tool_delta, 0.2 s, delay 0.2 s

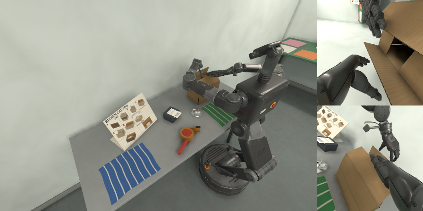R 480 853 1246, -36 93 5, -87 -35 35, 30, tips 56 104 74, 26 143 97, 4 155 101, -18 145 97, -40 123 85. L 304 791 1384, -36 71 60, -86 -1 -51, 96, tips 15 12 123, 21 -106 124, 4 -106 125, -12 -107 121, -28 -104 102. Base. Camera 1876, -5 67 74, 100 8 0

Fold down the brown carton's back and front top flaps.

R558494503506496520501t500500500i500500500m500501499r500500501l500500499 L500500500t500500500i500500500r500500500l500499500
